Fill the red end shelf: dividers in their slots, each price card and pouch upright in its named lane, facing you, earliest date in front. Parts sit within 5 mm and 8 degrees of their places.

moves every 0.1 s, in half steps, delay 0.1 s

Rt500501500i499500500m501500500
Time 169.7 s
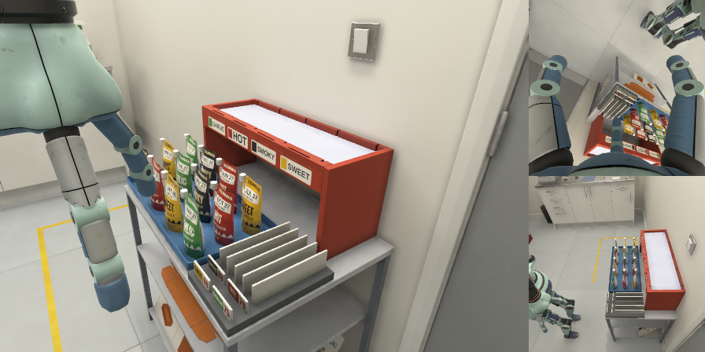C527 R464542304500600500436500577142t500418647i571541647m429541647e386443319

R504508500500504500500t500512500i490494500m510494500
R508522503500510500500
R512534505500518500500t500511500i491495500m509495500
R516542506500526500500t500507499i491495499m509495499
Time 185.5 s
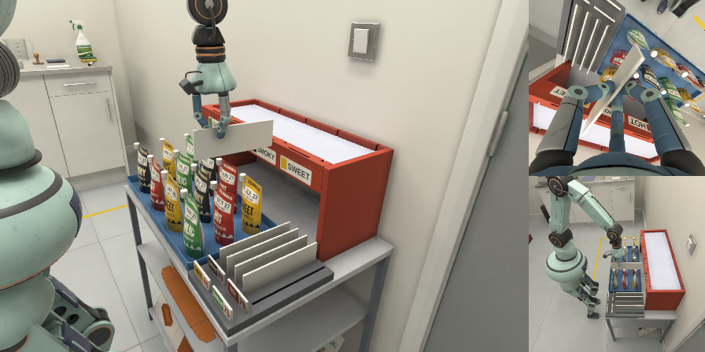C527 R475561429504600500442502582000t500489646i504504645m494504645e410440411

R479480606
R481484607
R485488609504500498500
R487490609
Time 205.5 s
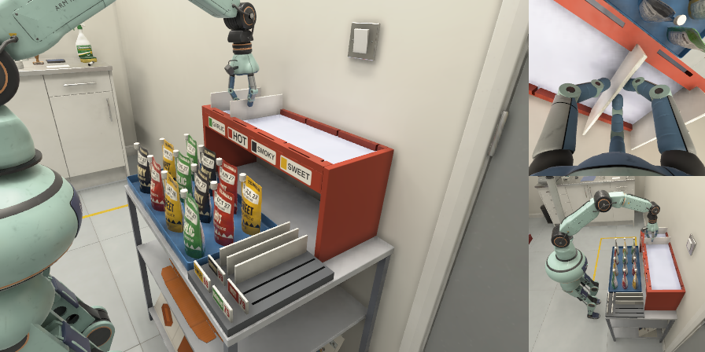C527 R487567520507600501442503582020t500481646i515509646m485510646e428478456

R500452476
R501462448
R504478418498500502500
R506498402
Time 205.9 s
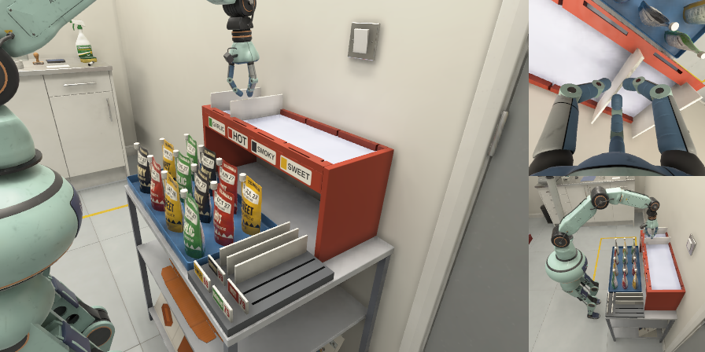C527 R487558514508600501442503582020t500482646i516509647m485509646e427470451

R506514396
R504524396500500502500
R504532398
R506538398498500502500
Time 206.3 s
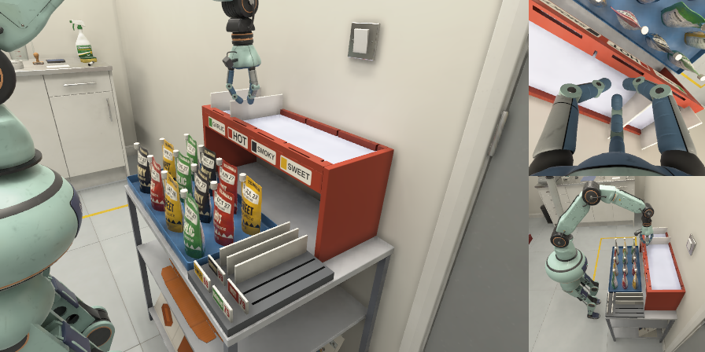C527 R489560492506600501442503582020t500482646i516509647m485509646e425460440

R508542400498500504500
R507544404
R507548406
R509552406500500502500
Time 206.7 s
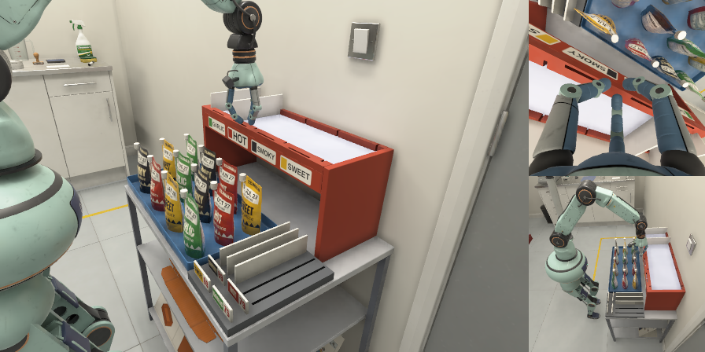C527 R490569470504600501442502582020t500482646i516509647m485509646e427457431

R509554408
R509558408498502502500
R509560410
R509560412498500502500
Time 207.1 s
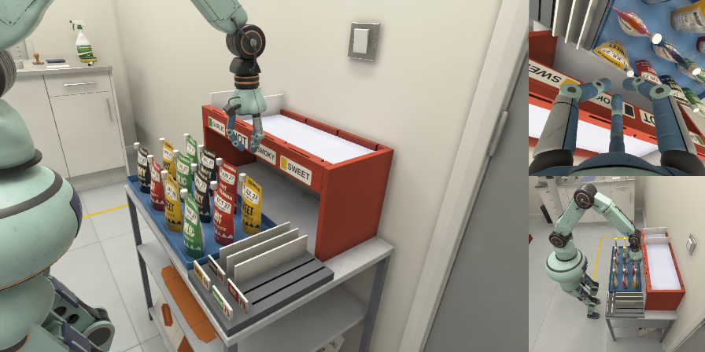C527 R492582449503600501443501582020t500482646i516509647m485509646e433458424

R510560417
R510564415500500502500
R510564417
R510566417
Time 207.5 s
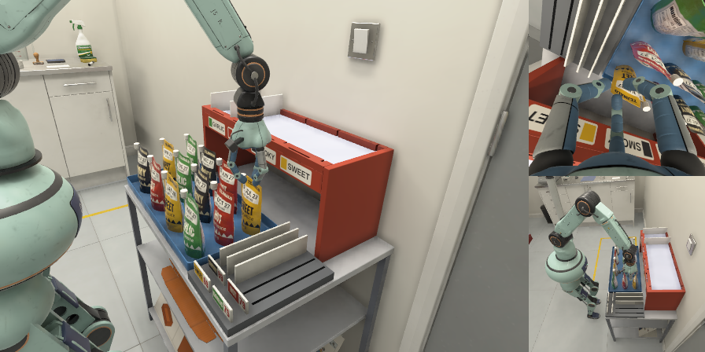C527 R494595430501600500443500582020t500482646i516509647m485509646e441464417

R508566416498500500500
R510566417498500502500
R510564421
R509558433
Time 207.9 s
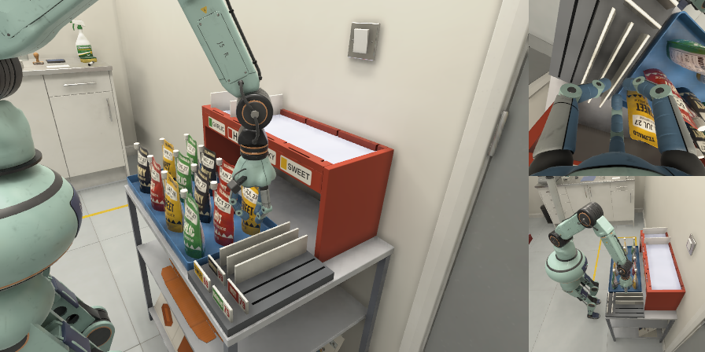C527 R497610412500600500443500582020t500482646i516509647m485509646e451473409

R505544450
R503532470
R501528488
R502520498
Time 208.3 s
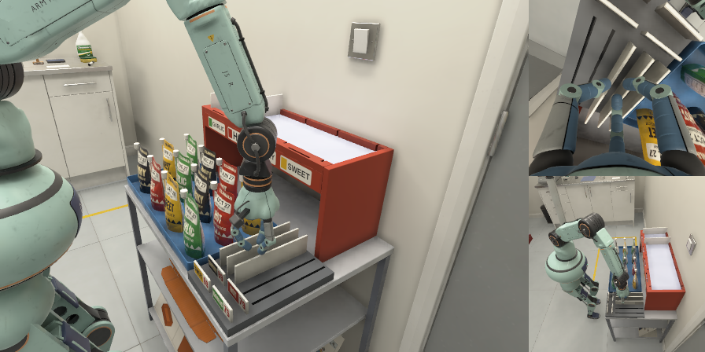C527 R498621400500600500443500582020t500482646i516509647m485509646e457481402

R500510500
hold
hold
hold
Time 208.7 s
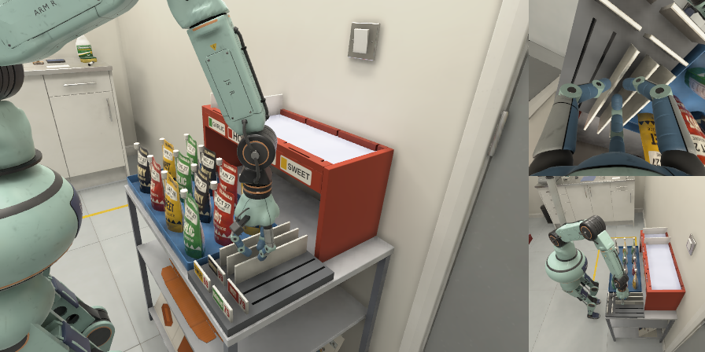C527 R498623400500600500443500582020t500482646i516509647m485509646e458483402

R502510502
R504522502
R502526502
R500524502
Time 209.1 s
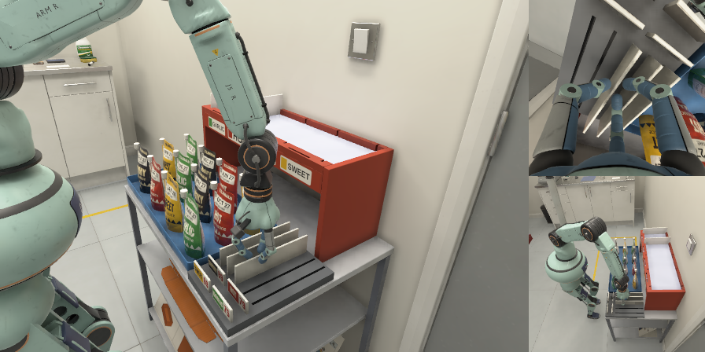C527 R499626400500600500443500582020t500482646i516509647m485509646e459485402

R502512500
R500504500
hold
hold
Rt500504500i496497500m504498500
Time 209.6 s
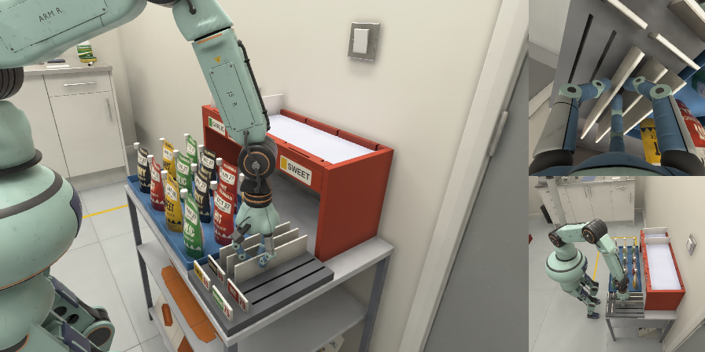C527 R498629400500600500443500582020t500482646i516509647m485509646e460488402

hold
Rt500504500i496497500
Rt500504500i495497500m504497500
Rt500504500i495498500m504498500
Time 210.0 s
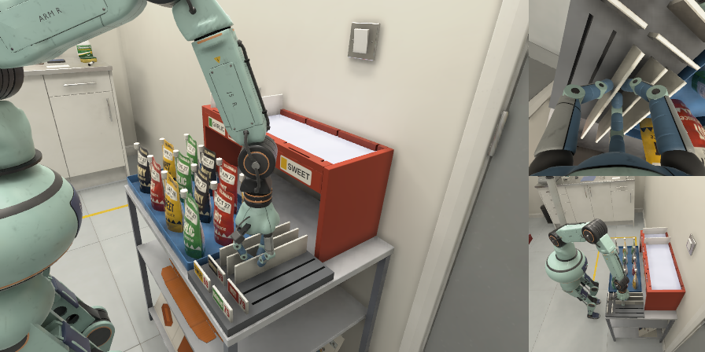C527 R499629400500600500443500582012t500486646i512507647m488507646e460488402

Rt500504500i495498500m504498500
Rt500499500i495497500m504497500
Ri495496500m499500500
Rt500505498i495496497m504497498
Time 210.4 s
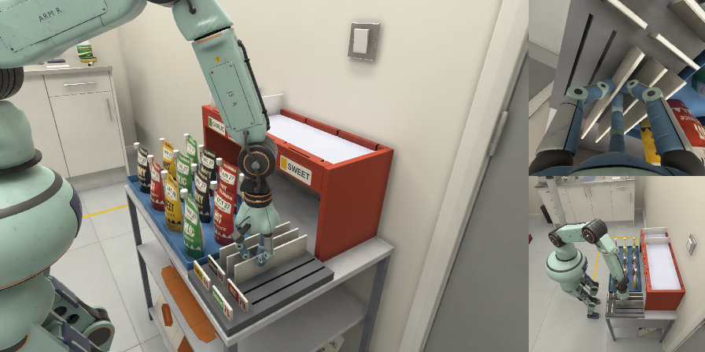C527 R499629400500600500443500582006t500487647i508506648m491506647e460488402

Rt500513494i487492490m513492491
Rt500520490i480488483m521488485
Rt500520488i478486481m522487483
R500498500t500519489i479486483
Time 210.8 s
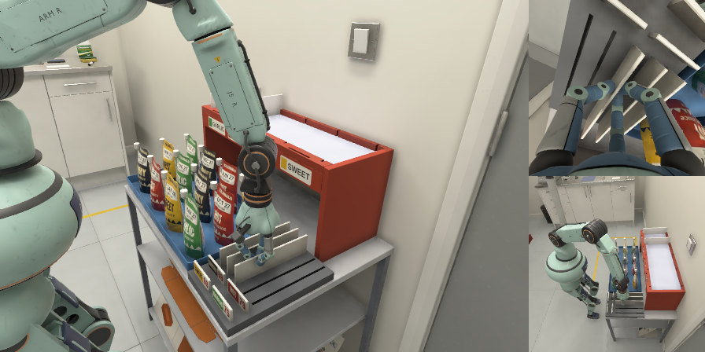C527 R499629400500600500443500582001t500489646i505505646m494505645e460488402

R500484500i480486483
R500464500
R498444500
R494432501
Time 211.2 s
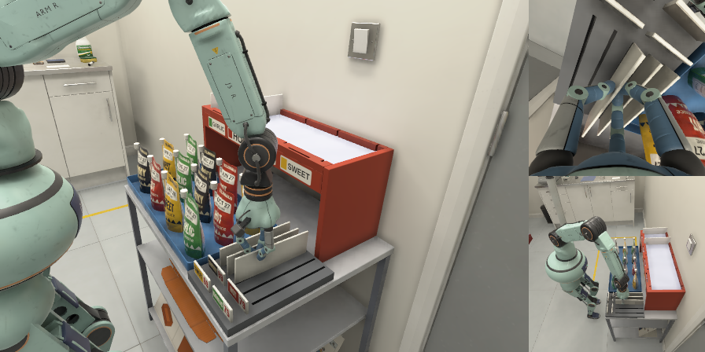C527 R499623400500600500443501582001t500489646i505505646m494505645e458485402

R488414503502500500500
R479402506
R473396511500500498500
R468398517500500498500
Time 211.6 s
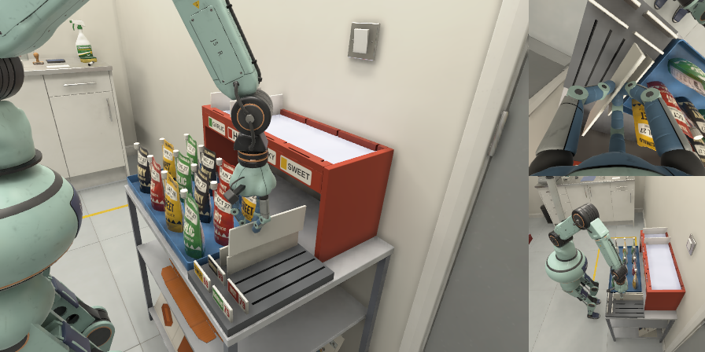C527 R495604401501600500443500582001t500489646i505505646m494505645e449470403

R466400521
R467400527500500498500i481486484
R468404535
R470406543502500498500
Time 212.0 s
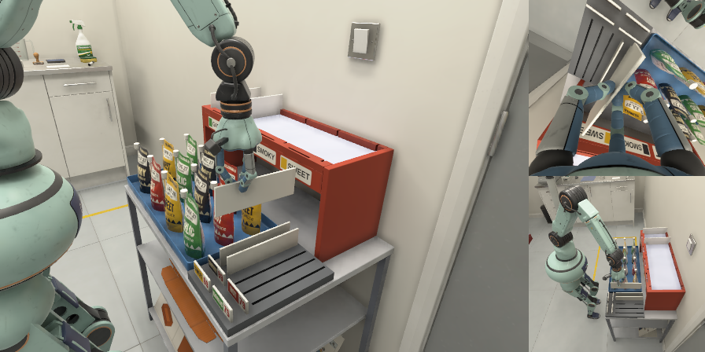C527 R488581406503600500443502582001t500489646i505505646m494505645e433453405

R474412556
R479420566502500498500
R490432579
R501442591500500498500i479486483
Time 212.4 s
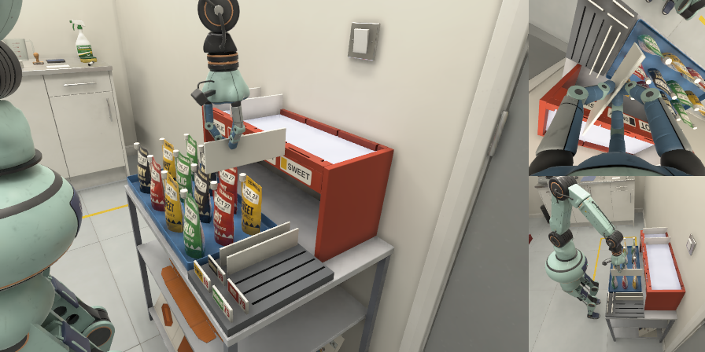C527 R483563419505600501443502582001t500489646i505504646m494505645e416443408

R514458598502500498500
R522472603502498498500
R528484603502498498500
R534492602502500496500
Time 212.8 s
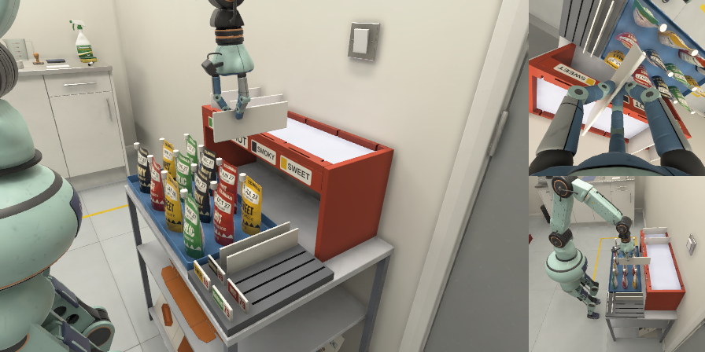C527 R486554441507600501442503582001t500489646i505505646m494505645e413442413

R538498602
R538502600502500496500
R541506598
R543510599
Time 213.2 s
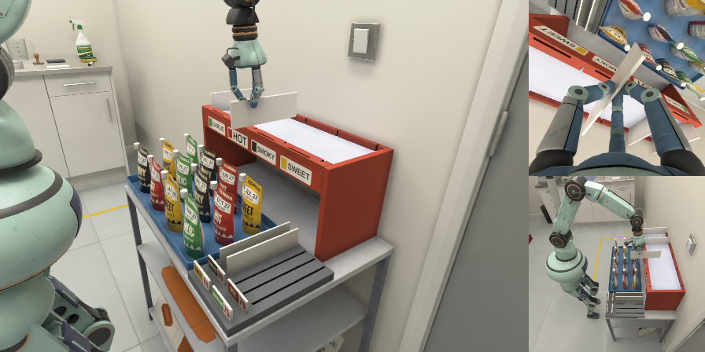C527 R494554464509600502443504582001t500489646i505504646m494505645e420449423

R545514599502500496500
R545516593
R539514578
R530514559
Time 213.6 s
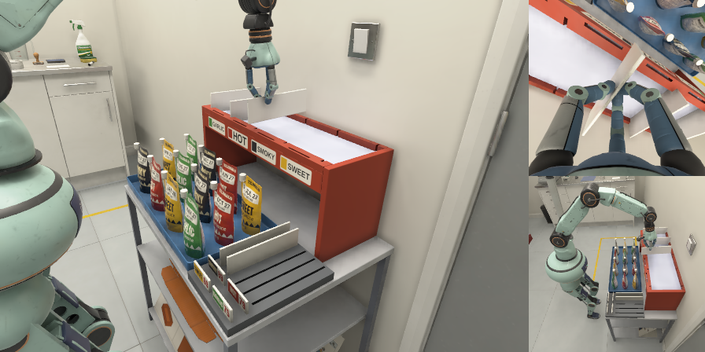C527 R503557485510599502443504582001t500489646i505505646m494505645e430461435

R517516534
R507516513502500498500
R502510504
hold
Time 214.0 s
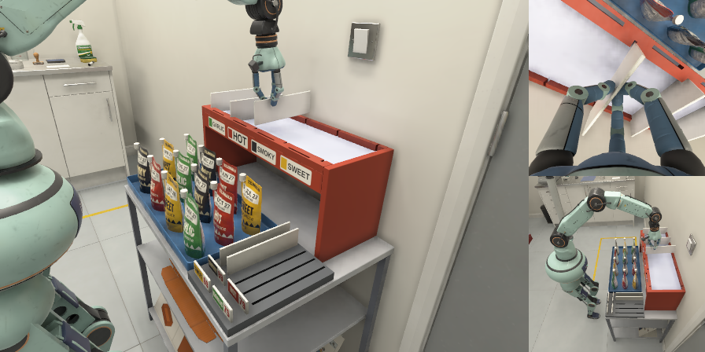C527 R506560491510599503443504582001t500489646i505505646m494505645e434468440

R500500500
hold
hold
R500504498502500498500
R500508498
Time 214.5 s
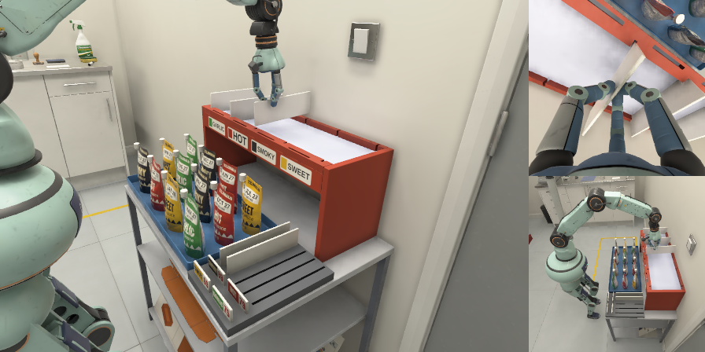C527 R506561491511599503443503582001t500489646i505504646m494505645e434468440

R500510498
R500512500
R498512498
R496508498500500502500
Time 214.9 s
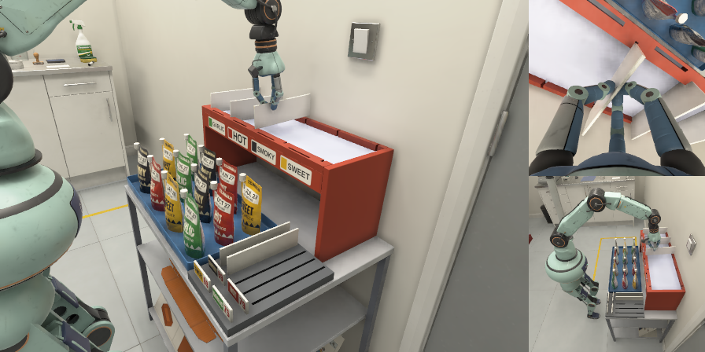C527 R506563491511599504443503582001t500489646i505505646m494505645e434468440

R498508500
R502510500498500504500
R504516502495500506500
R506518505495500506500
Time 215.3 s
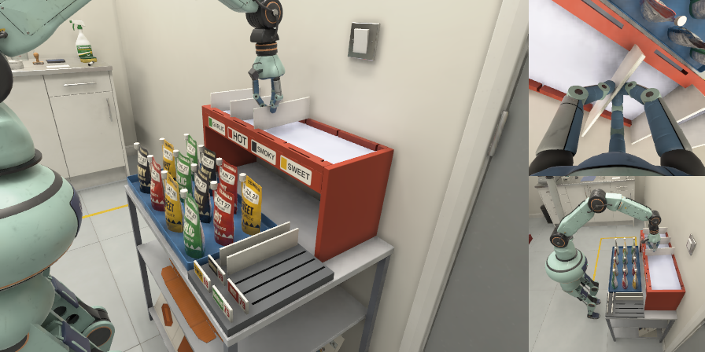C527 R506565491509600503443503582001t500489646i505505646m494505645e435470441

R504512502
hold
R500500500
hold
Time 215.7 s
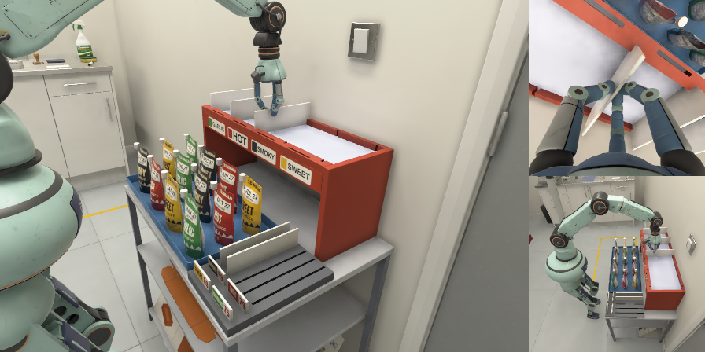C527 R507568491507600501443503582001t500489646i505505646m494505645e437473442

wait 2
Rt500510495i489493492m511493493
Rt500501500i499500500m501500500
Rt500498500i502501500m498501500
Rt500496500i503502500m496502500
Rt500493500i508504500m493503500
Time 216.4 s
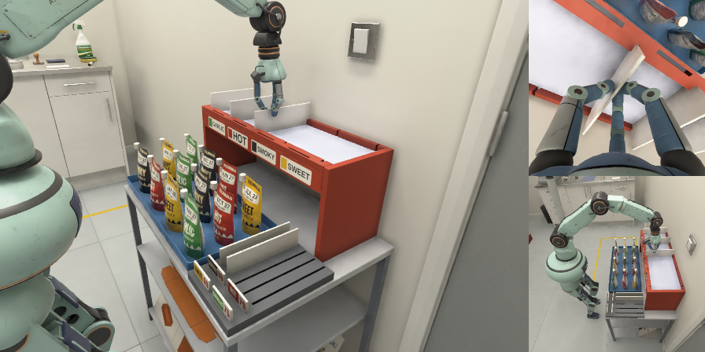C527 R507568491507600501443503582005t500487647i506506646m492506646e437473442

Rt500492499i508503500
Rt500496500i508502501m494502501
Rt500499500
R500492500t500502500
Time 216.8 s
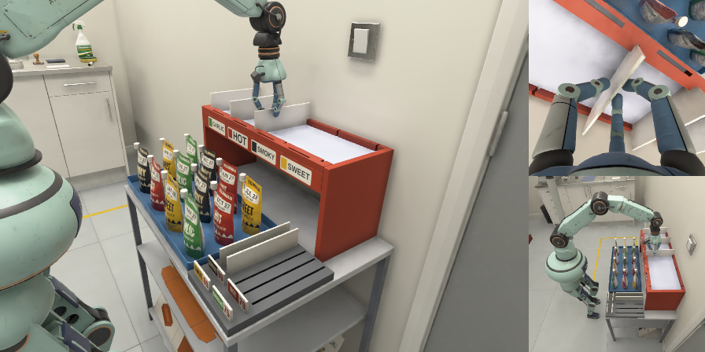C527 R507568491507600501443503582019t500480646i514509646m486509646e437473442

R500474500t500501500
R499460492
R498456480
R496460455500500502500
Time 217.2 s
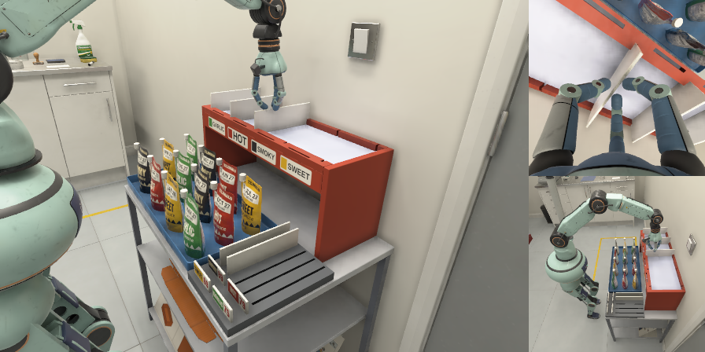C527 R507562490507600501443503582020t500481646i516509647m485509646e436471441

R495470427
R491488409500500502500
R488512400
R488534402500500502500
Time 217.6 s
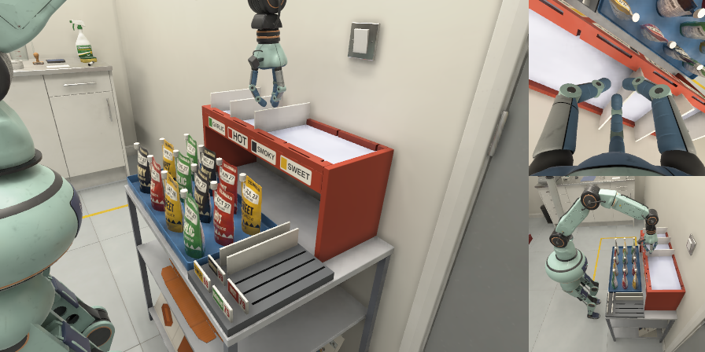C527 R505557474506600502443502582020t500481646i516509647m485509646e433462433

R487550408
R486558416498500504500
R486562420
R486570422
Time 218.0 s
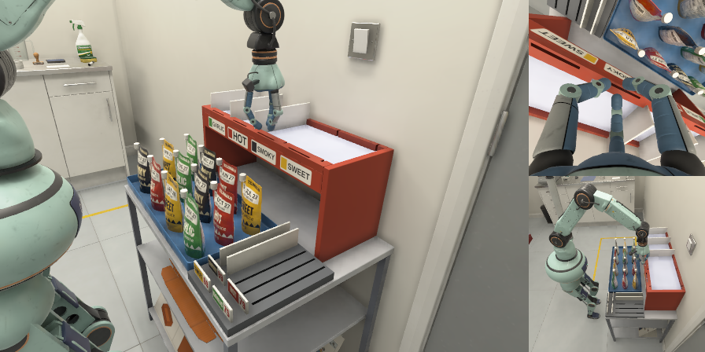C527 R502568454504600501442501582020t500481646i516509647m485509646e432458425

R485572424500500502500
R485574426
R487576428498500502500
R487574430498500504500
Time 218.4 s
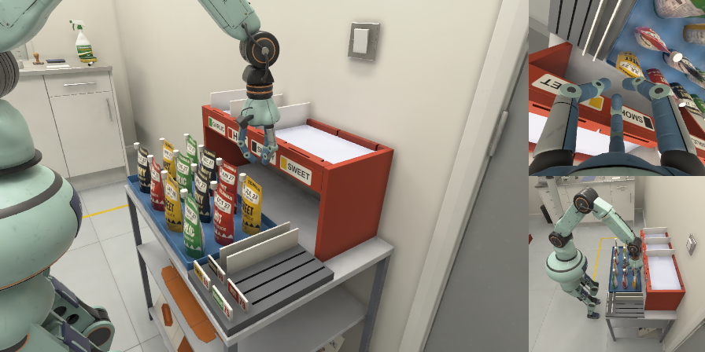C527 R499584437503600501442501582020t500481646i516509647m485509646e437460419

R485578430
R487578430
R487576432
R486578434498500502500
